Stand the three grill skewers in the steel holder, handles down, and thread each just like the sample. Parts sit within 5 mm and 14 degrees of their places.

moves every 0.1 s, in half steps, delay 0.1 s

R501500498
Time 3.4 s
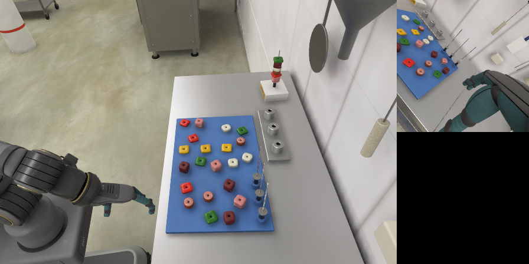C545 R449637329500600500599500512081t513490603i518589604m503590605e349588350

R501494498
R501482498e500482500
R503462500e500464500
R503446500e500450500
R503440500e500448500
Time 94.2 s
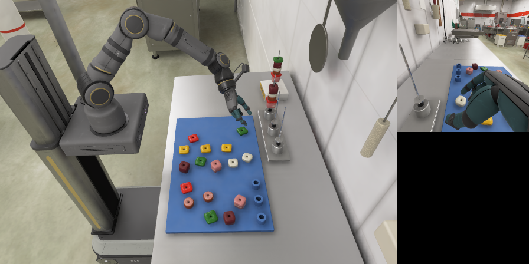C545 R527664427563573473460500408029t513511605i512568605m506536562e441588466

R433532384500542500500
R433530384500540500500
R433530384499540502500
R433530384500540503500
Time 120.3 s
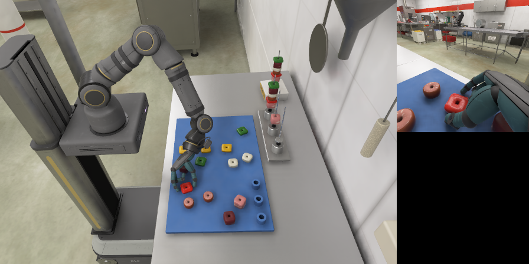C545 R474690380520573435404500471029t514511605i513568605m506536562e453597452

Rt498500500
Rt498503500i499497501
Rt498505500i499495500
hold
Rt499505500i500495500
hold
Rt499505500
Ri500495500
Rt499505500
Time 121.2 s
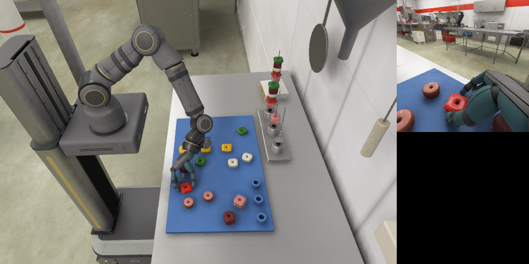C545 R473690380520573435404500471025t514513605i513566606m506536562e453597452

Rt498505499
Rt498506499i499499499
hold
Rt499504500
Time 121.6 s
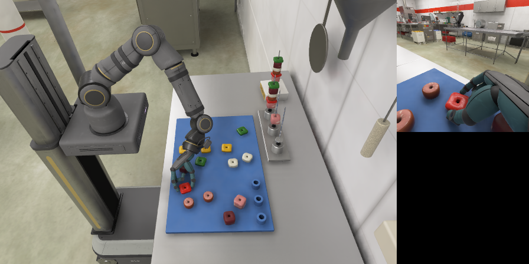C545 R473690380519573435404500471022t514517605i513566606m506536562e453597452

R501504498i499500500
Rt499504500
Rt499505500
hold
Rt499505500
Rt499506499
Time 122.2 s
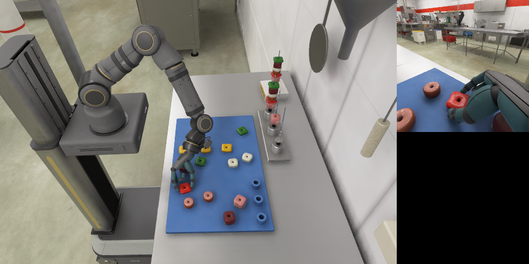C545 R474690380520573435404500471020t514519605i513568605m506536562e453597452

Ri499500500
Rt498502499
Rt498505499i500496500m500500499
Rt499508498i500491499m500500498
Rt499510498i500490499m500500497
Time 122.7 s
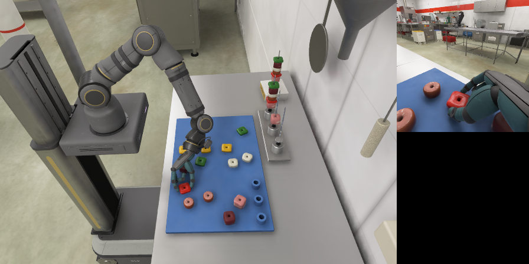C545 R474690380520573435404500471018t514521605i513568605m506536562e453597452

R500502497m500500497
Rm500500497
R501500498m500500497
R501494498
R506470502500498500500i501490499m500500497
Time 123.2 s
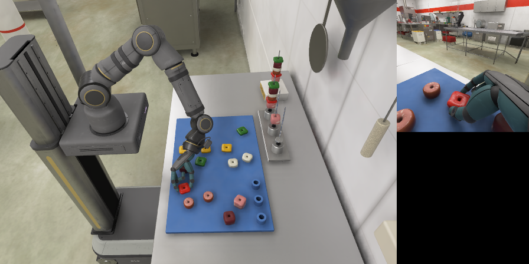C545 R474690379520574435404500471016t514523605i513567605m506536558e453597452

R512444510500494500500t500507498i501491499
R537426531500480500500t500504499i501495500m500500498
R561426552500466500500t500503499m500501499
R581430566500458500500i500496500m500501500
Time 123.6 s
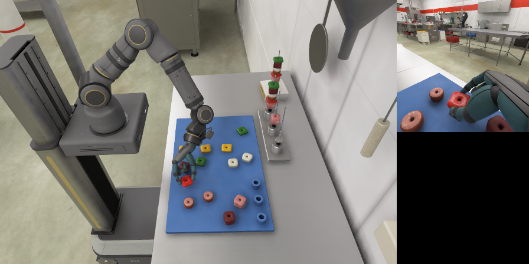C545 R478681383524574437407500464016t513523604i513567605m506536555e448591453

R588434572500454500500m500501501
R591434575500452500500t501504499m500500502
R591436575500452500500
R590436573500452500500e467480517
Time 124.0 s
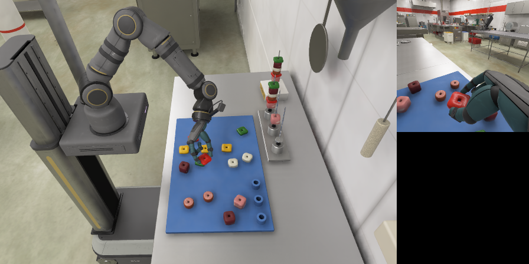C545 R493669396540574446420500440018t513522604i512567605m506537556e440584456

R591436572500452500500
R591436572498452499500
R593436573498452499500
R593436573500452500500t500505499
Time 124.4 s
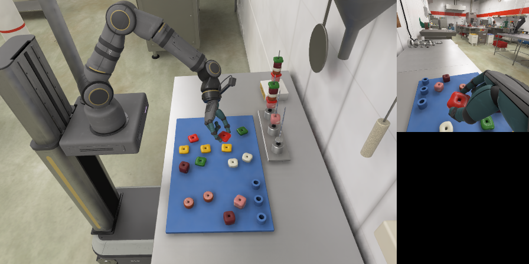C545 R510658409554574460441500419017t514522604i512567605m506537557e435581459

R593436573501452498500
R592434570501452498500i501494499
R592436570501452498500t501507499i501493499m500500499
R592434570500452500500t501508498i501492499m500500498
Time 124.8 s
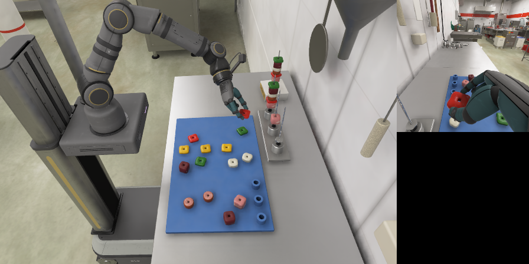C545 R526647423563574477466500406017t514522604i512567605m506537557e433580459

R592438570500452500500t501509498
R582444561500458500500t501510498i501491499m500500498
R565456547501468498500m500501498
R539472528500480497500
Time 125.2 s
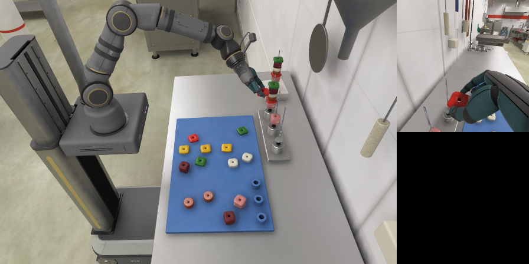C545 R542636436567574495493500400016t514523604i513566605m506537554e435581458

hold
Rt500506499i500494500
Rt500503499i500496500m500500501
Rm500499502
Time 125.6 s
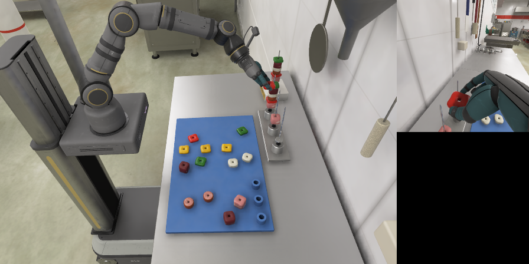C545 R545634439568573499499499400017t514523605i513567605m506538553e436582458

Rm500499503
hold
R511500499
R533502502
R550506503
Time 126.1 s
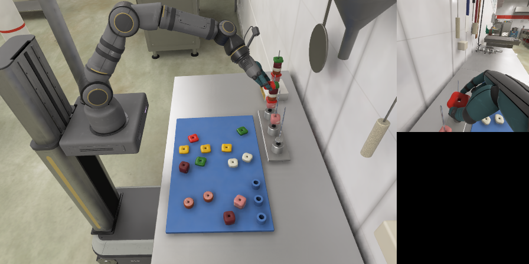C545 R546634439568573499499499400017t514522604i513567605m506537556e436582458

R557512504
R546516502t500505499
R527518499t500506499i500494499
R508522499t500505499i500495499m500500499e511514509
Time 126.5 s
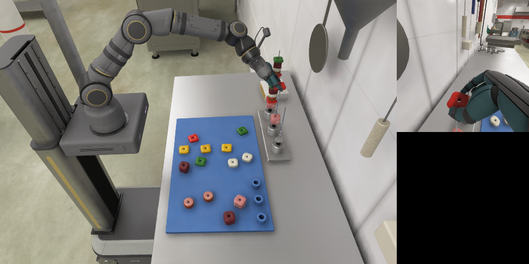C545 R555636439568574499499499400017t514522604i512567605m506537556e444588458

R501526498t500504500i500496500e504508511
R500542500t500504499m500500501
R500564500m500500501
R500584497
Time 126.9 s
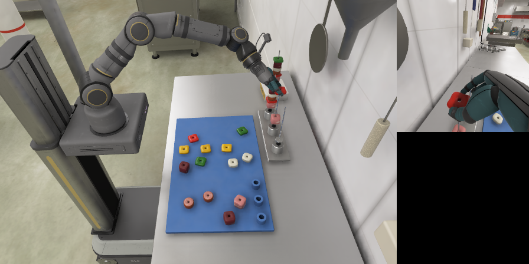C545 R556642440568573499499499400017t514522605i512567605m506537556e446591460

R500596497
R500596497
R498596499
R498582499
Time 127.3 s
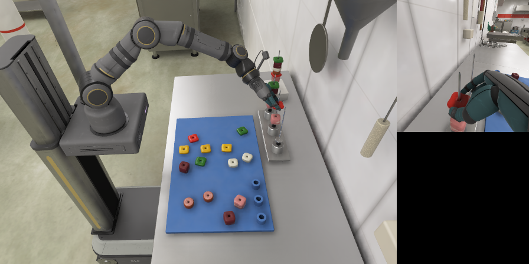C545 R556658439568573499499499400017t514522604i512567605m505537556e449595462

R498558499e513528516
R498532499
hold
hold
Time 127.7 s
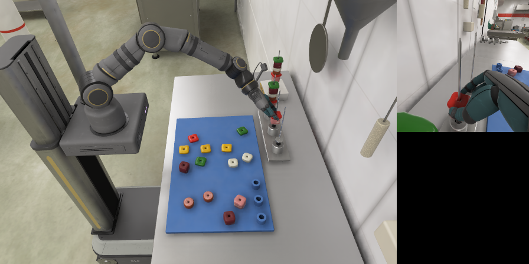C545 R555668439568573499499499400017t514522604i512567605m505537556e452601464

hold
R501500498t500503500i501497500
R501502498t500501500i500499500
Rt500499500i500501500
Rt500499500i500502500
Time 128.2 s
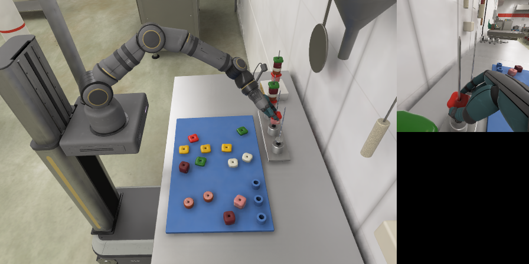C545 R556668439568573499499499400018t514522605i512567606m505537556e452601465

Rt500498500i500502500
R498500499t500497500i500503500
Rt500492500i500505500m500500501
R491498498t499488500i500506500m500500503
R469496497t499489500i500503500m500500504
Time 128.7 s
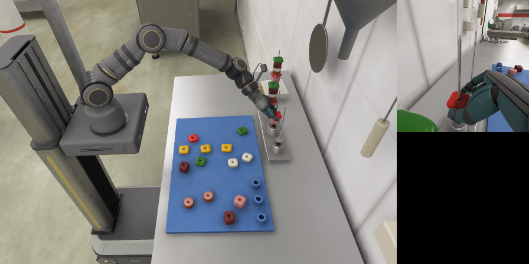C545 R555669439568573499499499400024t514518605i512571606m505537557e452601465

R443492493500502500500i500499500m500500504
R416496476502510501500m500500503
R401502453500520500500
R395510429500528500500t500499500e461462509
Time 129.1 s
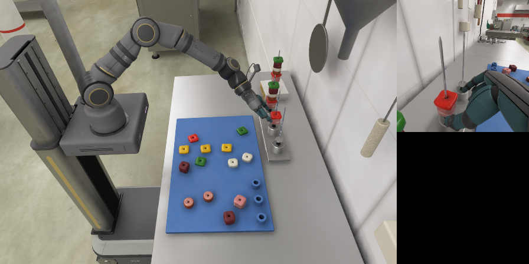C545 R547668438568573498497500400035t513508605i512573606m505537561e447595466

R394514418500534500500e468470507
R396516412502536501500
R397518411502538501500
R399518409500538500500
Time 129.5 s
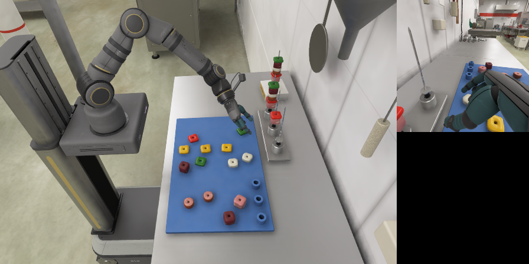C545 R529670425567573486479500402035t513507605i512572606m505537562e441589467

R397518411500536500500
R397516411499536502500
R397516411499536502500e495492490
R400516410500538500500e501498490
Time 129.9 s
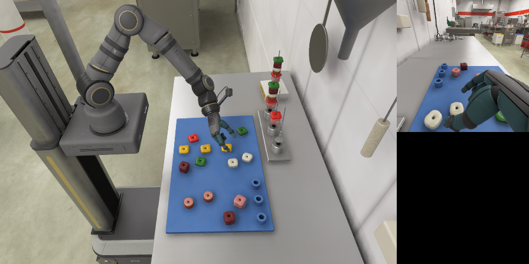C545 R511673409562573472459500409035t513507605i512572606m505537562e438586465

R400516410500538500500e505500488
R400518410500536500500e509500484
R400518410500536500500e514504480
R399518412500536500500e518506479
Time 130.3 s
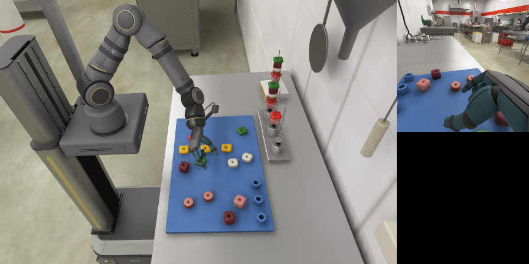C545 R493676393555573459440501420035t513507605i512572606m505537562e439585463

R402516415502536501500e521510476
R413514424500532503500e521510476
R431510439500524500500
R459506462500516500500
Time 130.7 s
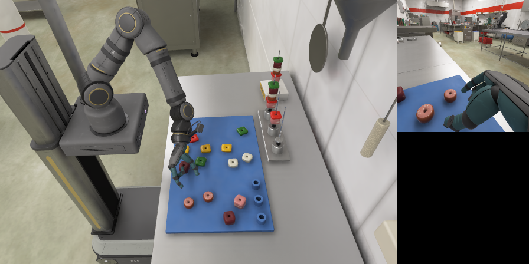C545 R475679377545573449424501435035t513507605i512572606m505537562e442587459

hold
R497500495
hold
hold
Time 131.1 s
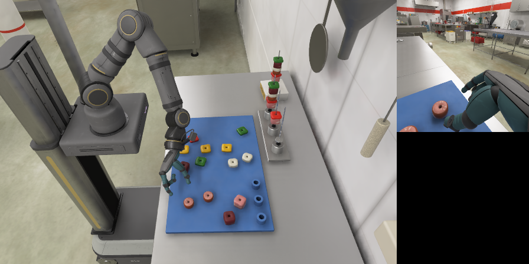C545 R470680372541573446420501440035t513507605i512572606m505537562e443587457

R513512485t500504500i500496500
R523524470499500502500
R529536459t500504500
R528540461t500504500i500496500
R520542470t500500499i501499500
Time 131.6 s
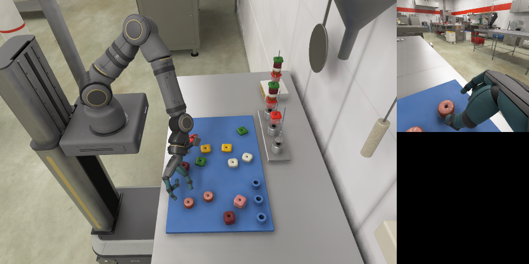C545 R473683368541573445420500440030t513510605i512569606m505537562e448592455

R514538480t500504500i501495500m500500499
R506524490t500501500i500498500m500500501
Rt500502500i500497499
Ri499500500
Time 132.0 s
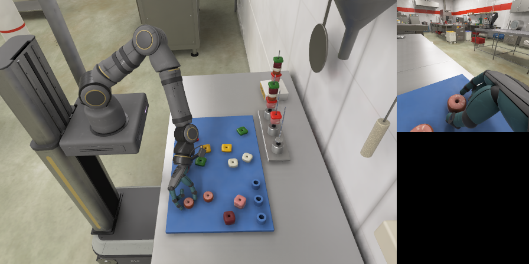C545 R476690364540573445420500440026t513513604i513565606m505537562e453598452

R500500500
Ri500501500
Rt500502500i501497500
Rt500504500i501494500
Rt500504500i500495500
Rt500504500i500495500
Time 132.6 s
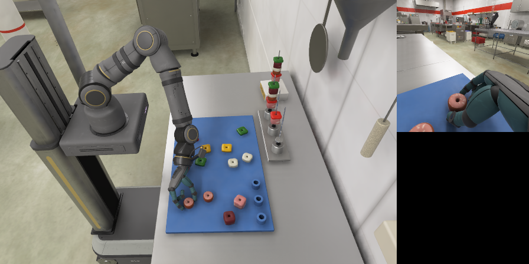C545 R476690364541573445420500440022t513515604i513563605m505537563e454598452

Rt500504500i500495500
Ri500495500
Rt500501500i500498500
Rt500505499i500495498m500500498
R500496500t500508499i501493498m500500497
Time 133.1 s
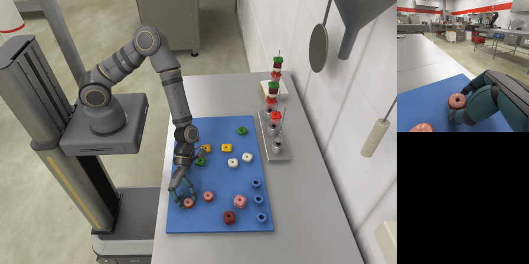C545 R476690364541573445420500440017t513518605i513558606m505537563e454598452

R505472504500498500500
R512446510t500509498i501492498m500500497
R533430533500494500500m500500497
R554430556500490500500
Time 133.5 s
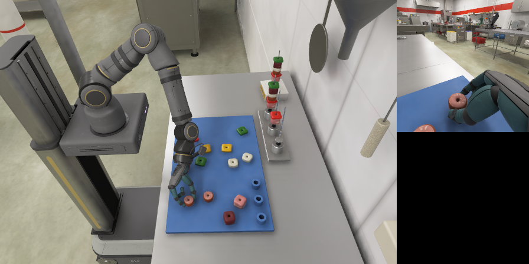C545 R477686365541573446420500440015t513519605i513557605m506537560e451595452

R572436576500484500500m500500497e455456525
R579440583500482500500
R581440584500480500500
R582442585500478500500m500500498
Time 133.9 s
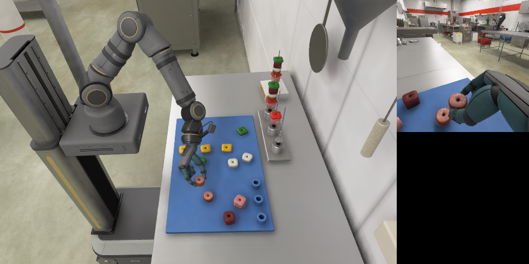C545 R487674377545573449425500434015t513520604i513557605m506537556e443586455

R582442585500476500500
R582442585500474500500
R581442584500472500500m500501498
R582442585500470500500
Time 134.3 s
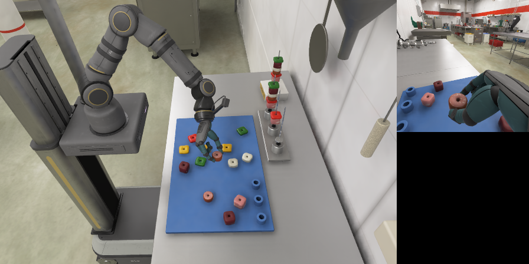C545 R502664392552573456435500424015t513520604i513557605m506537554e437582457

R582442583500468500500
R584440584500466500500
R582442583500464500500e490498512
R579440583500464500500
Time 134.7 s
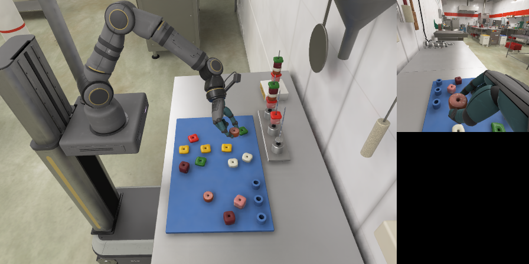C545 R517654408559574466451500413015t513520604i513557605m506538553e435580458

R581442584501462498500
R582440583501460498500
R582442580500458497500
R580442578498456499500
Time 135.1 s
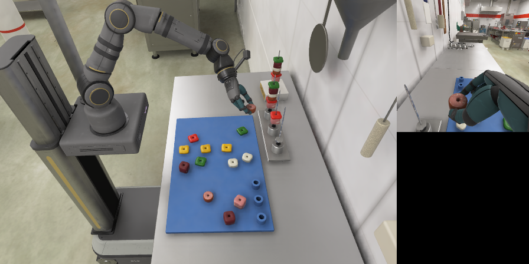C545 R531644423565574481471500404015t513520604i513557605m506538553e434581460

R570450569500460500500
R556460555500468500500
R533476533501480498500
hold
